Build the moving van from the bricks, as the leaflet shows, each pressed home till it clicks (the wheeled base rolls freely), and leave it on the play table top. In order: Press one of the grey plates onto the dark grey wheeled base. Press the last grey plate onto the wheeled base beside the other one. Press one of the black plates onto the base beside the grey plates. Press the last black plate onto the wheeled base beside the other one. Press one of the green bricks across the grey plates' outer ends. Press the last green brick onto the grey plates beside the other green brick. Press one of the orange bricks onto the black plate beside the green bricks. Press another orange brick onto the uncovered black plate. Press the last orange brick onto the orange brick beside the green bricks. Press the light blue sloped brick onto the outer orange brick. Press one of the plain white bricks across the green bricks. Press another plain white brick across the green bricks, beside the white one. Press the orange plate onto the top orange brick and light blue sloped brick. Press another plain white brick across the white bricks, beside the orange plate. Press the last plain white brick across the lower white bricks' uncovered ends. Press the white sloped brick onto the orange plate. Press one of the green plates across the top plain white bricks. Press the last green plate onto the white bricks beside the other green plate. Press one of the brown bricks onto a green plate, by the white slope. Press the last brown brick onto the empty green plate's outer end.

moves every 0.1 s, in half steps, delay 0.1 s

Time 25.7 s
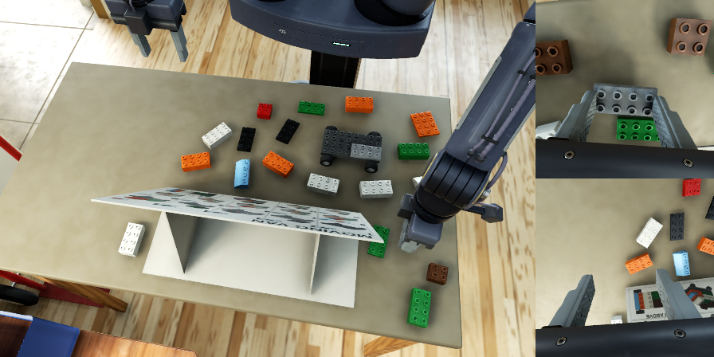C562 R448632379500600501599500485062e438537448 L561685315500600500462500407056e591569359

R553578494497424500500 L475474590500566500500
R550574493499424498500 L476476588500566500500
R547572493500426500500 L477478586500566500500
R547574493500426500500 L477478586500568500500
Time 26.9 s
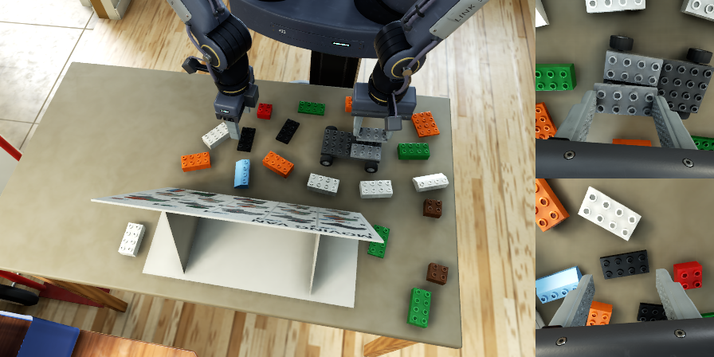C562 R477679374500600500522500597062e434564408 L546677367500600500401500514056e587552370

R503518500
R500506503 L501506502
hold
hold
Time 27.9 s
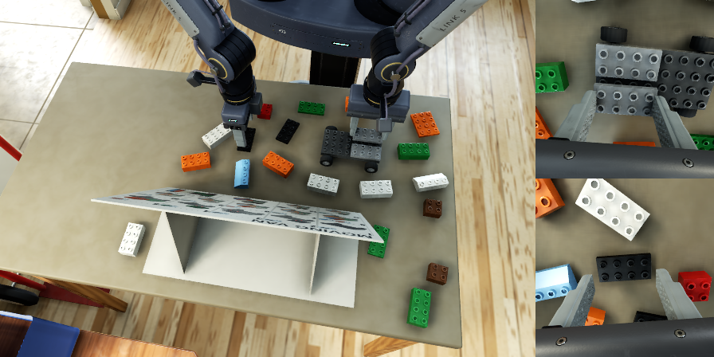C562 R478685374500600500516500599062e435568405 L546681368500600500402500518056e584554368

hold
hold
R500510503 L500500497500502500500
R500522503501502502500 L499502493
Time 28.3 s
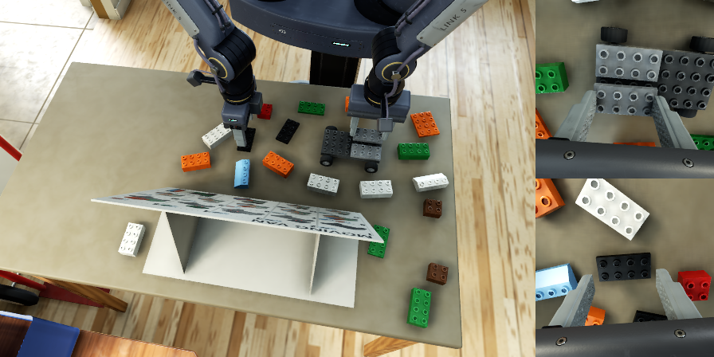C562 R478684374500600500516500599062e435568405 L546681368500600500402500518056e584554368

R500528500 L500506494500502500500
R500526500 L502508499
R501522502 L500506500
R500516503 L499504498
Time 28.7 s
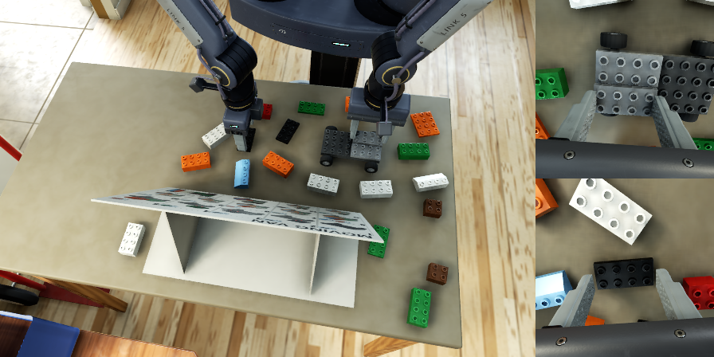C562 R478689374500600501517499599062e436571402 L546682367500600500402500519056e584555367

L500506500
R500502500 L500512500
L500516500
L503518500
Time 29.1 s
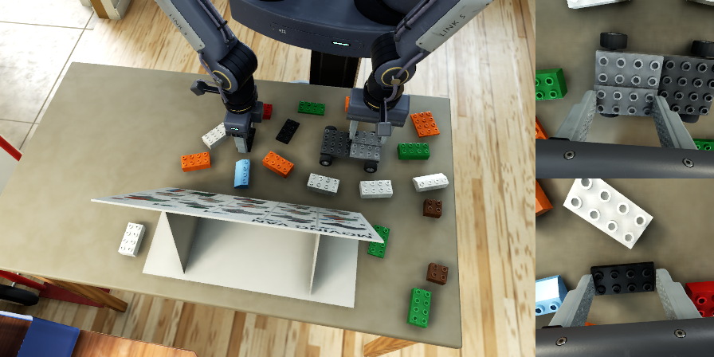C562 R478692374500600500517500599062e436572401 L545683367499600500402499519056e584555366

L504512499
L504504499
L503502500
hold
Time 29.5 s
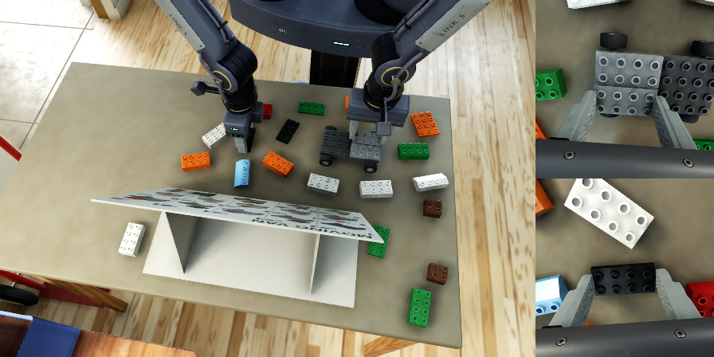C562 R478692374500600500517500599062e436573401 L546683367499600500402499519056e584555367

hold
L500498500
L500494500
L500492503
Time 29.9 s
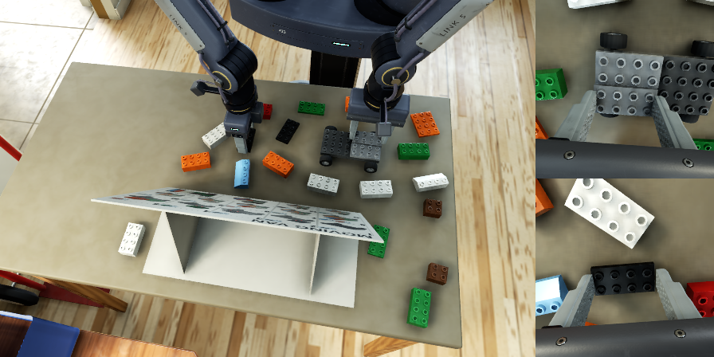C562 R478692374500600500517500599062e436572401 L546683367500600500402500519056e584555367

hold
L500500503
L500506503
L500506500
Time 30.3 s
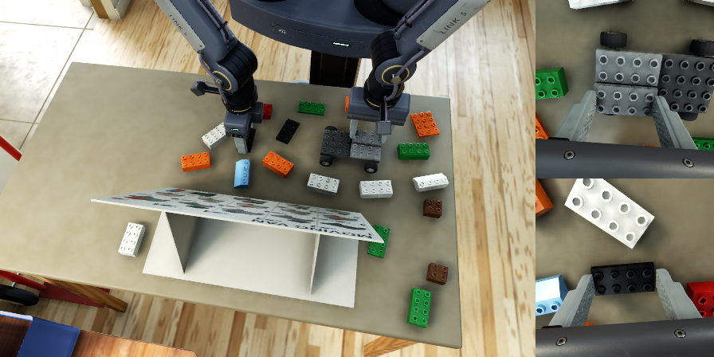C562 R478692374500600500517500599062e436572401 L546682367500600500402500519056e584555367

L499506498
L500508500
L501510502
L501514502
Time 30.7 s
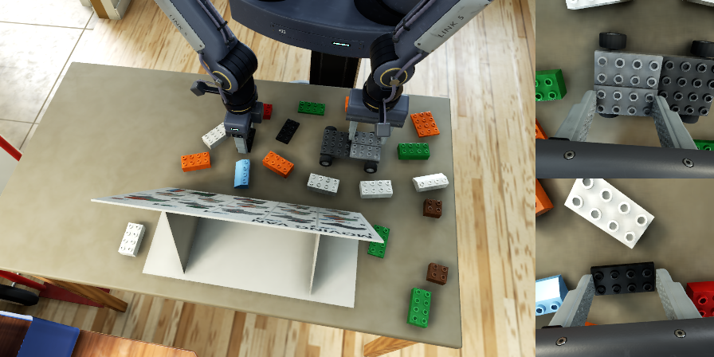C562 R478692374500600500517500599062e436572401 L545683367500600500402500519056e583556366

L501516502
L503508503
L503496503
L503494503
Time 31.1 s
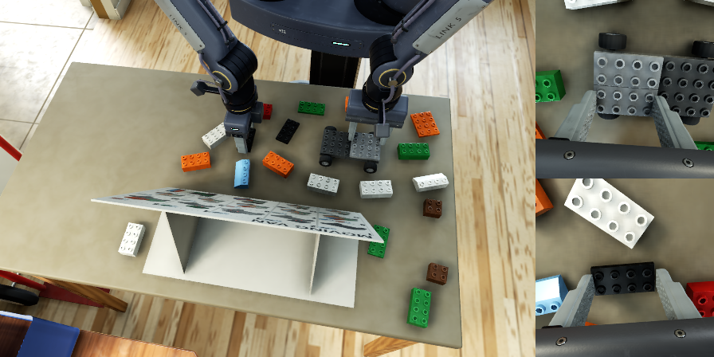C562 R478692374500600500517500599062e436572401 L545684367500600500402500519056e583556366

hold
hold
hold
R500500503500500500483 L500498500500500500510
L500498500500500500505
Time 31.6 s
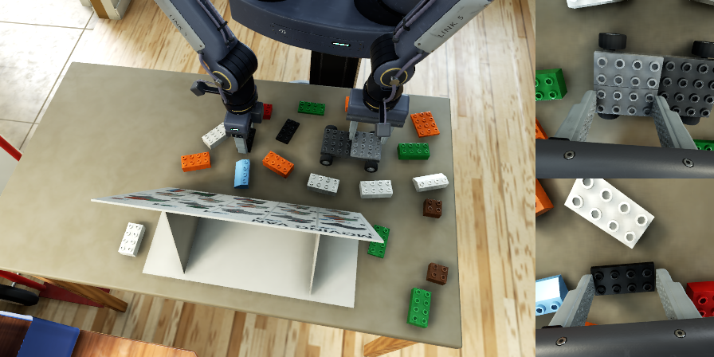C562 R478692374500600500517500599062e436572401 L546683367500600500402500519056e583556366

hold
hold
hold
hold
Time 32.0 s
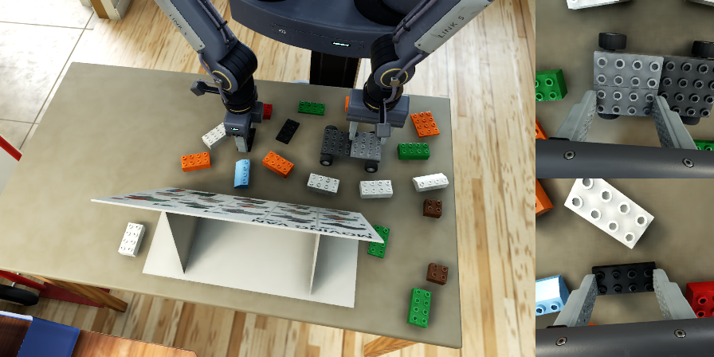C562 R478692374500600500517500599056e436572401 L546683367500600500402500519061e583556366

L500500503
hold
R501496502 L501492502
R501488502 L502476499
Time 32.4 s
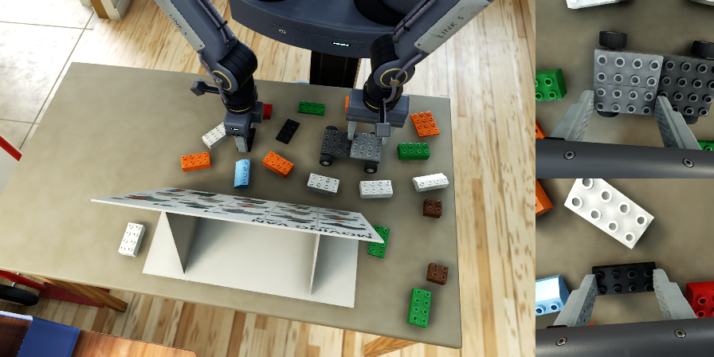C562 R478692374500600500517500599056e436572401 L545683367500600500402500519061e583556366

R506474500 L502460485500494500500
R510464499e493484514 L507452462500484500500
R526460496 L513450430500472500500
R544464493 L516454403500460500500
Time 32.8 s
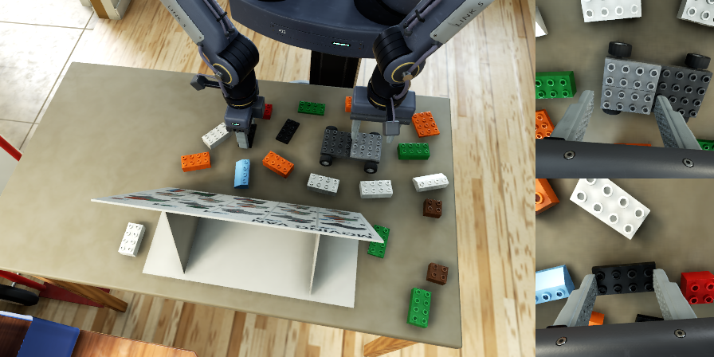C562 R479686374500600500517500599056e436570403 L547675362500600500401500512061e588552370

R562472491 L519458388500454500500
R567478492 L522462380500448500500
R567484492 L521468381500446500500
R570486492499502498500 L523468377499442498500
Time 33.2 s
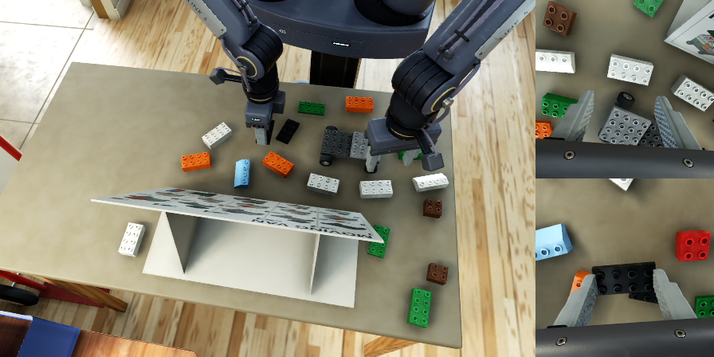C562 R491681372499600500517500599056e442567400 L551667338500600500402500478061e595552372

R569488490 L521472378499442498500
R566488490 L521474381497442500500
R569490490 L521478378497442500500
R569490490e546514476 L521482378500444500500
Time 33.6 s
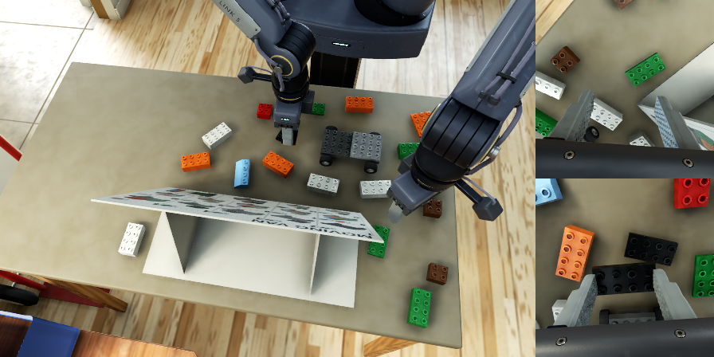C562 R505679370500600500518500598056e451568396 L555661313500600500420500440061e594558367

R569492490e546516476 L520494377500446500500
R569492490e547514478 L521506375497446500500
R569494490e551514479 L519536394497448500500
R570498492500502500500e552516481 L514574419497450500500
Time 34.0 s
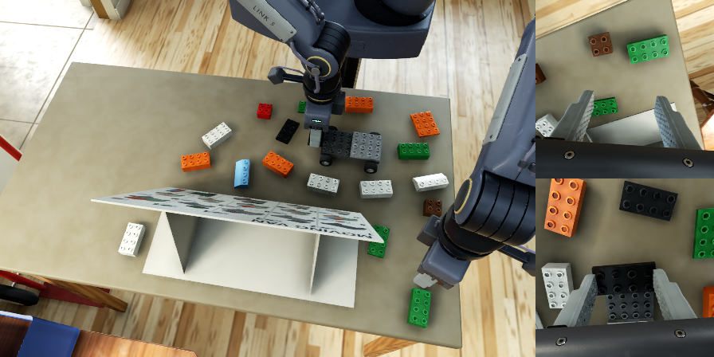C562 R519677368500600500518500598056e461570391 L560661288500600501448500415061e588571357

R560504493e548520482 L508596451499460498500
R546512495 L503592479499474498500
R527518498 L502568496497486500500
R513518499 L500548503
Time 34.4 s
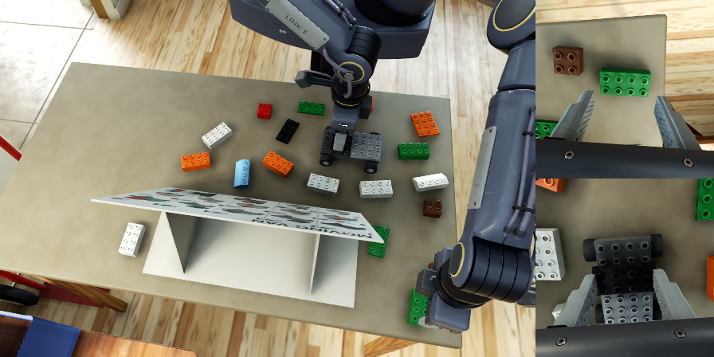C562 R531679366500600501519500598056e471573388 L561679279500600501470501405061e581590349

R503514503 L500528503
L498510501
hold
R498498501
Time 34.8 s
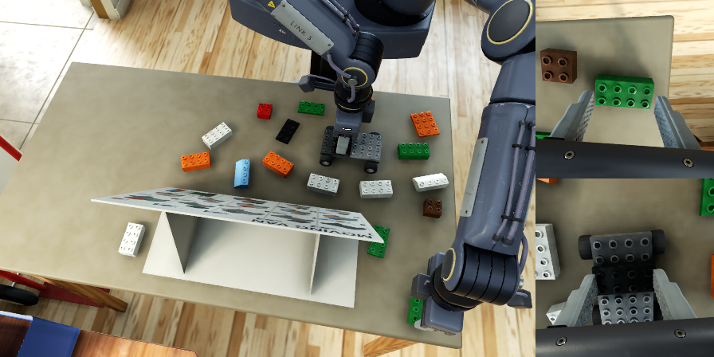C562 R532681366500600500519500598056e473575387 L562685279500600500472500404061e581594349

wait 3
L497496505
hold
hold
L498498501
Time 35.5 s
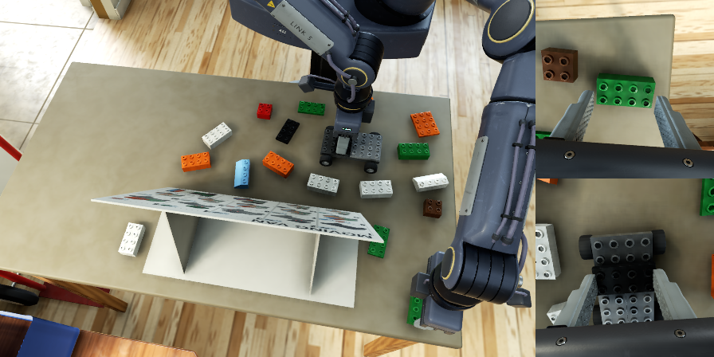C562 R532681366500600500519500598056e473575387 L561684279500600500472500404061e581594349

hold
hold
R503502503500502500500
R507504502500504500500
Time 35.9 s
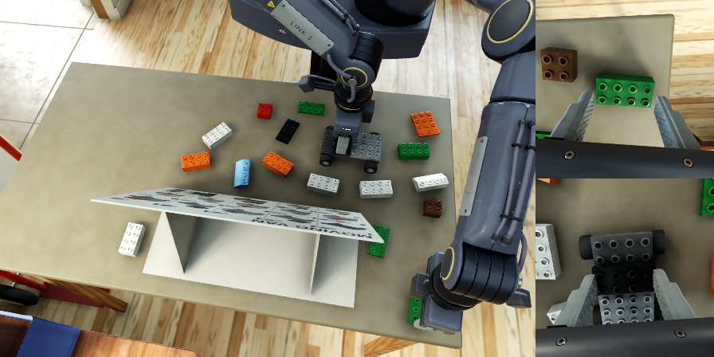C562 R532681366500600500519500598056e473575387 L561685279500600500472500404061e581594349

R508506501
R504504499
R500504497
R497504497
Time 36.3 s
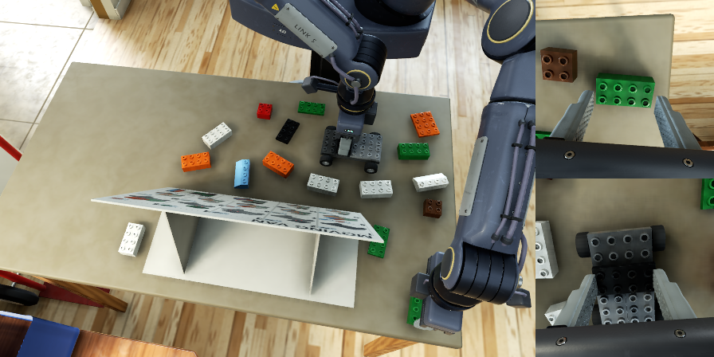C562 R533682366500600501521500598056e475576386 L561685279500600500472500404061e581594349

R497508500
R497514503
R498520504
R497522503
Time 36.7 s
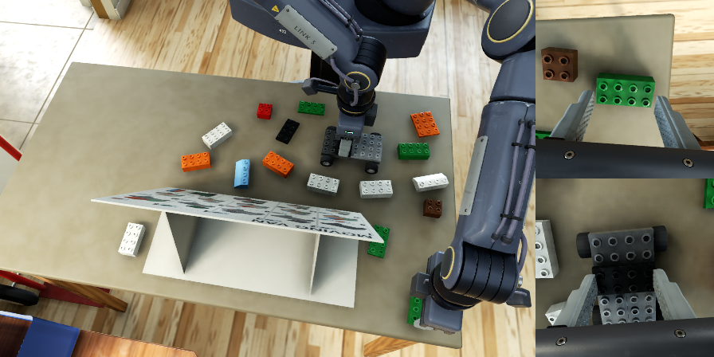C562 R533683365500600500521500598056e475577386 L561684279500600500472500404061e581594349

R495512504
R495498504
R495494504
hold
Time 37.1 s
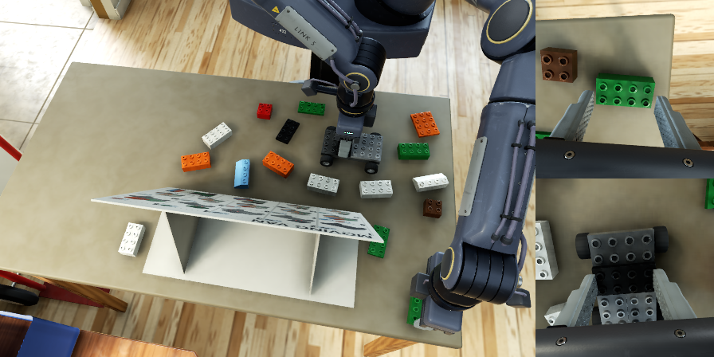C562 R533684365500600500521500598056e475577386 L561685279500600500472500404061e581594349

hold
hold
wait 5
R500498503499500498510
R500498503499500498505
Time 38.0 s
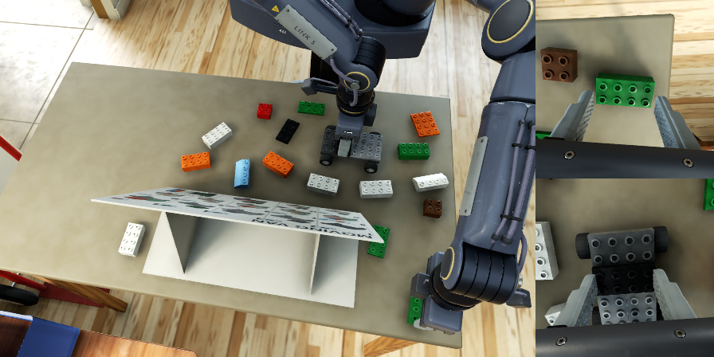C562 R533683365500600500521500598056e475576386 L561685279500600500472500404061e581594349

hold
hold
R495490504
R491476505500502500500
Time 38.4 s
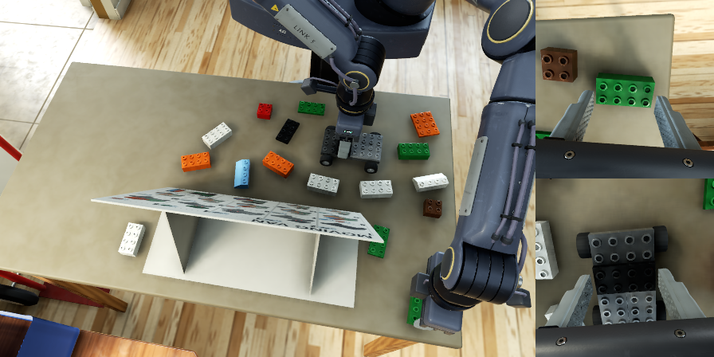C562 R533683365500600500521500598066e475576386 L561685279500600500472500404061e581594349

R472468514500508500500
R444474527500514500500e452470521
R409486542498522501500e433464529
R386498552500530500500
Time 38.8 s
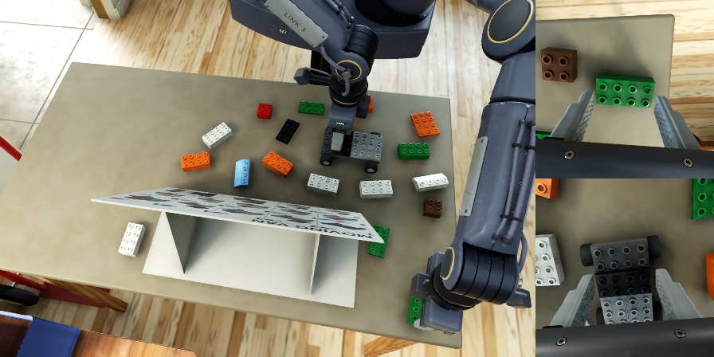C562 R528678368500600500525500597061e469571389 L561685279500600500472500404061e581594349

R384510553500532500500
R405520546500526500500
R435526532501516502500
R466530516501508502500
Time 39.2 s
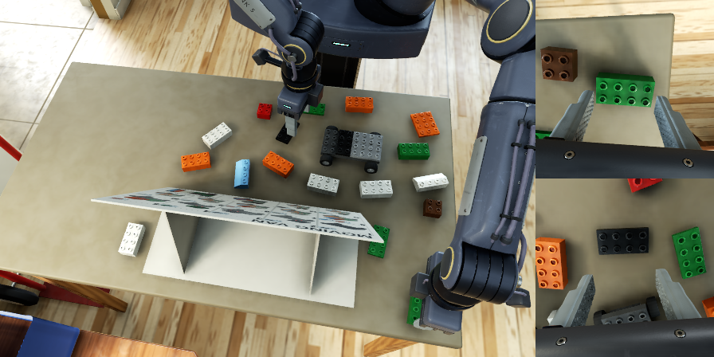C562 R506680377500600499544500590061e456564396 L561684279500600500472500404061e581594349

R490524506
R498512501
hold
hold
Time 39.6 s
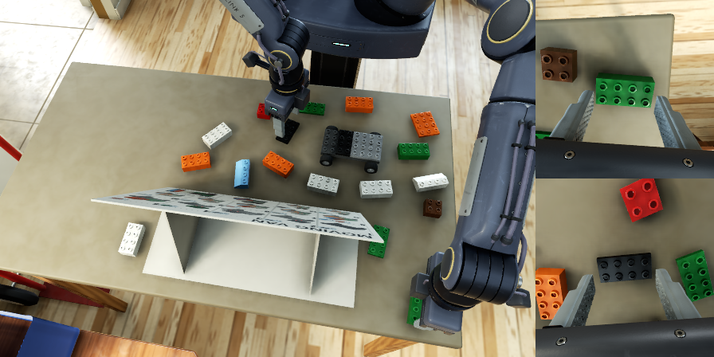C562 R502685379500600500547500588061e455565396 L561685279500600500472500404061e581594349

hold
R500510503
R500522503499498498500
R500528503
R500526503
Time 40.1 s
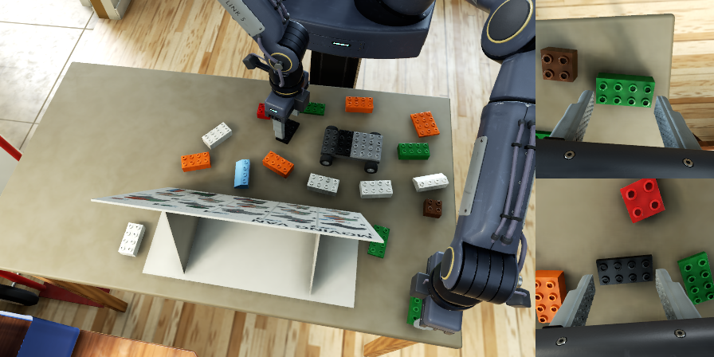C562 R502687379500600500547500588061e455567395 L561685279500600500472500404061e581594349

R500522503
R500516503
R501508502500500500500
R498502501
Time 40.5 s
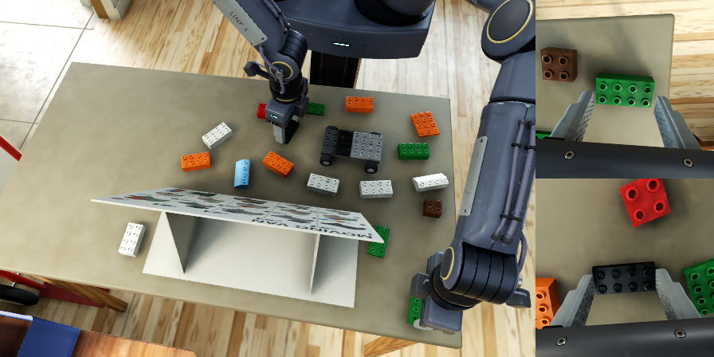C562 R502691379500600500546500589061e457570392 L561685279500600500472500404061e581594349

hold
hold
R498500501500500500484
hold
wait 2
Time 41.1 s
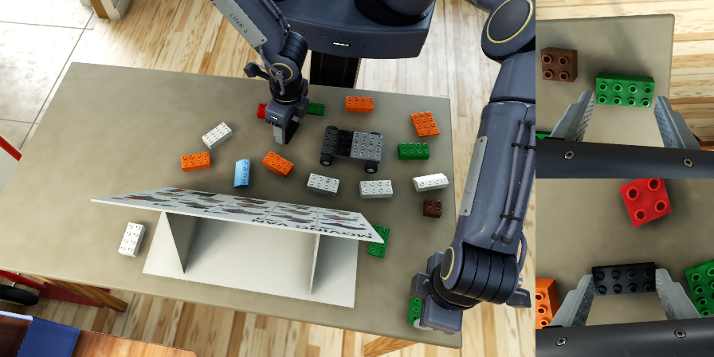C562 R502692379500600500546500589061e457570392 L561685279500600500472500404061e581594349

hold
hold
R500492503
R500478503
R510460496500496500500
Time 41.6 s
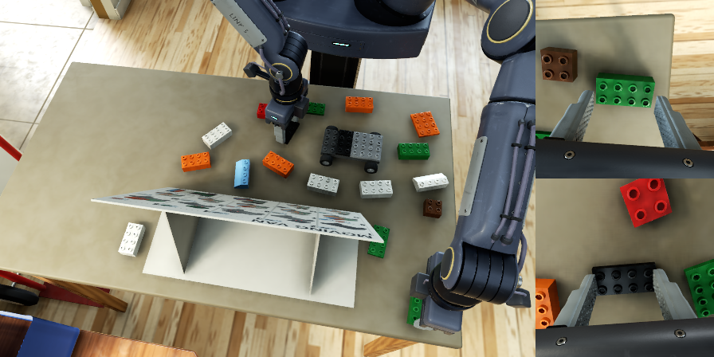C562 R502691379500600500547500589056e457570392 L561685279500600500472500404061e581594349

R526446488500488500500e491482514
R551442474500478500500
R579450457500470500500
R590468454500468500500
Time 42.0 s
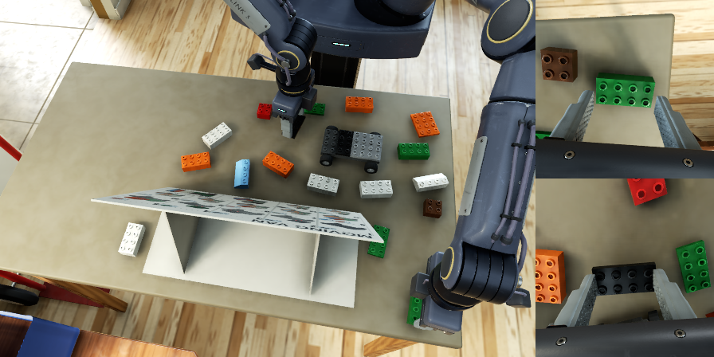C562 R507682376500600500539500592056e456566395 L561685279500600500472500404061e581594349

R581488459500474500500
R553506472500484500500
R526520488499492498500
R506520498
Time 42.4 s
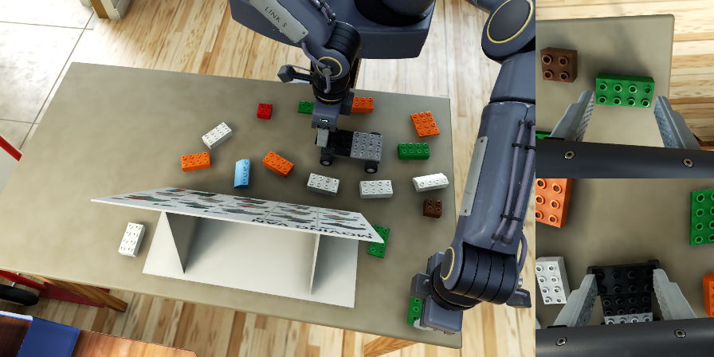C562 R523678368500600501522499598056e466571390 L561685279500600500472500404061e581594349

R498510501
R498502501
hold
hold
R503502500 L501506502
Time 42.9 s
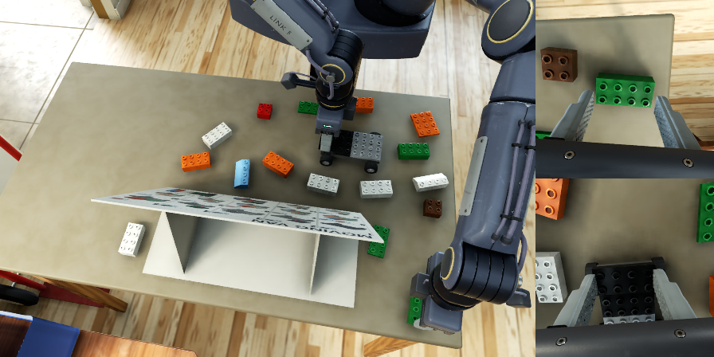C562 R524681367500600500521500598056e467572389 L561685279500600500472500404061e581594349

R507506499 L501514502
R507506499 L501520502
R504504502 L500516503
R502504506 L500508503
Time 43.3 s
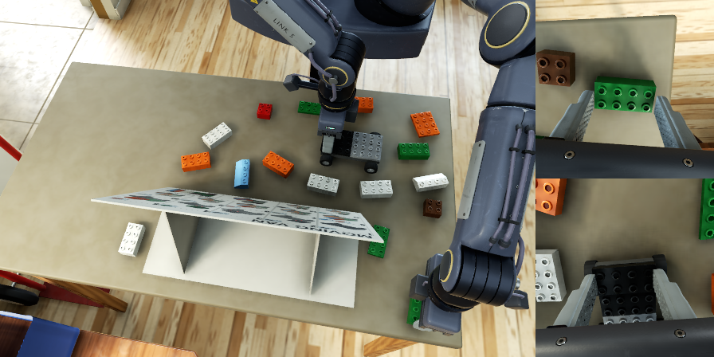C562 R525682367500600500521500598056e468573388 L562687279500600500472500404061e581596348

R501504507
R500508506
R497514503e499516493
R497520503e501520492
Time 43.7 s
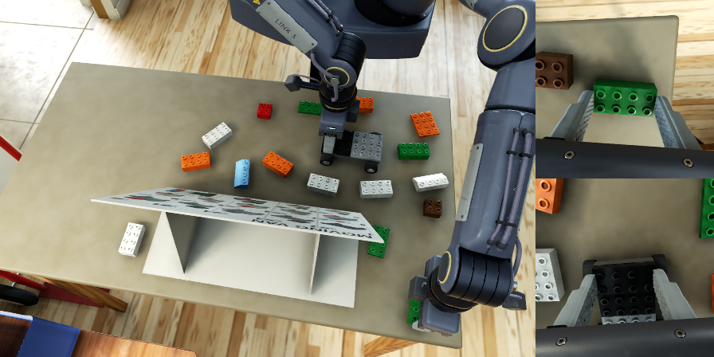C562 R525683367500600500521500598056e469573388 L562689279500600500472500404061e581597348

R497522503501500502500e501520492
R497510503
R497498503
R497494503
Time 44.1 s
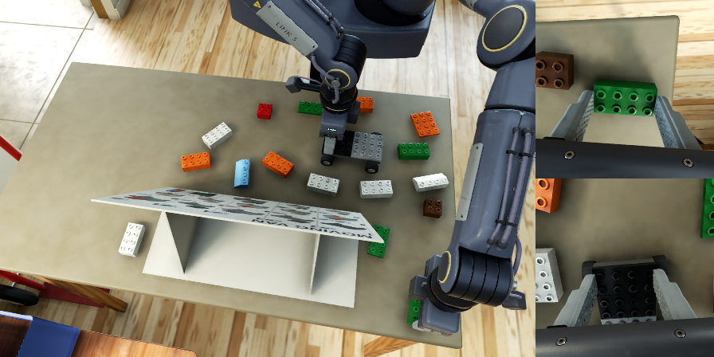C562 R526684367500600500521500598056e469575387 L562689279500600500472500404062e580597348

hold
R500496503
hold
R498498501499500498510 L500498503500500500484
R498498501499500498505
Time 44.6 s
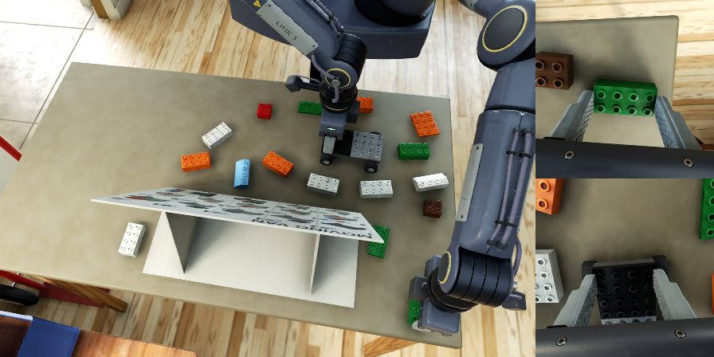C562 R525683367499600500521500598056e469574387 L562689279500600500472500404061e581597348

hold
hold
hold
hold
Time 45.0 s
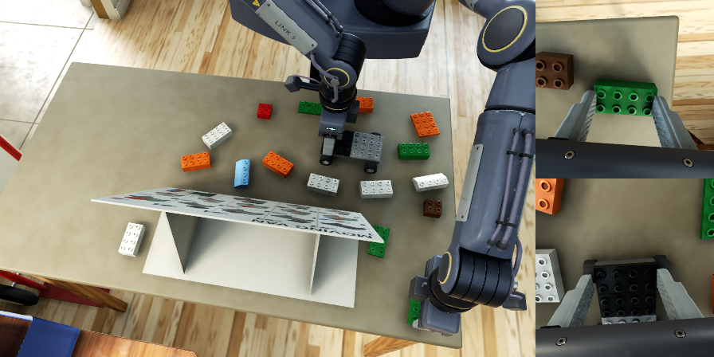C562 R525683367500600500521500598061e469574388 L562688279500600500472500404057e581597348

R497496503 L498496504
R493484501500502500500 L498484504
R483474502500506500500 L498466510
R453472498500516500500 L493452535499498498500
R422478493500530500500 L488448566
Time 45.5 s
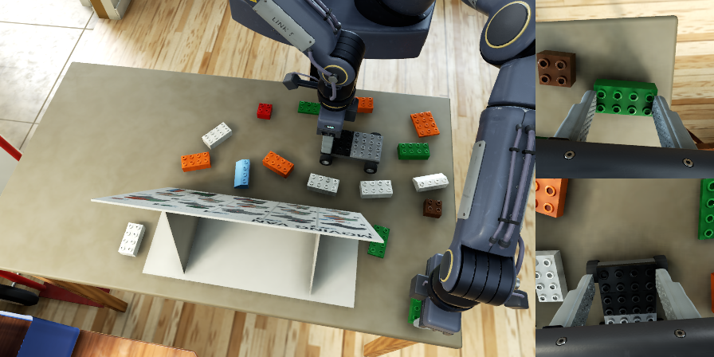C562 R524681367500600500523500597061e467572389 L562686280500600500472500404056e581594349

R392488488500544500500 L485456598500498500500e533400535
R372494487500556500500 L482464619e533400543
R361498486500566500500 L482470635503496500500
R361500486500568500500e423488543 L479472638503496500500
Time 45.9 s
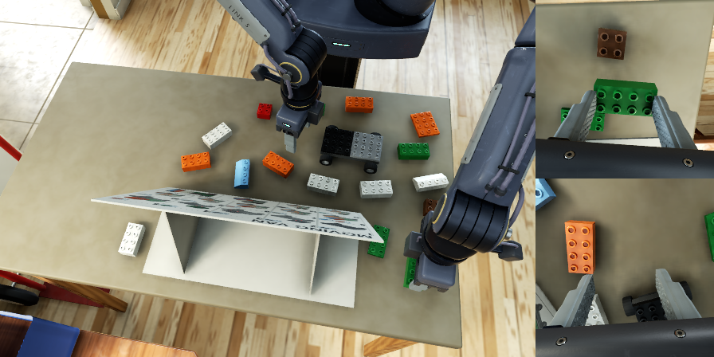C562 R504678365500600500549500587061e454567395 L559677297500600499473499404056e587574356

R363502487500568500500e431494542 L479476638503496500500
R362502485498568501500e436498542 L478478639502496499500
R365504485498564501500 L479482638502496499500
R369508487500560500500 L481484636
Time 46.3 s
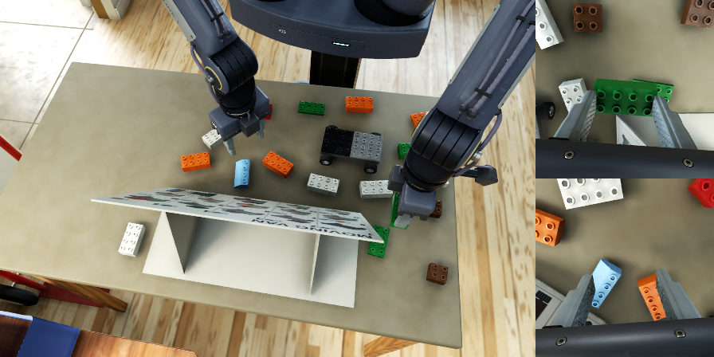C562 R476678361500600500584500554061e439565404 L554672324500600499476499403056e588556367

R386514488500550500500 L481488636501496502500
R413518491500536500500 L481494631
R448524495498520501500 L485510611
R476526500 L489524581502498499500
